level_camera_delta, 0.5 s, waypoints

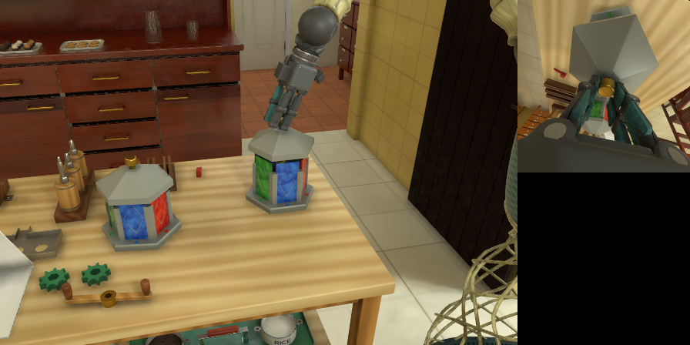R 46 419 995, -37 92 -10, 29 1 -96, 24. Camera 641, 0 50 87, 100 0 0

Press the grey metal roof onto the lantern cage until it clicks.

R500522500500500500488
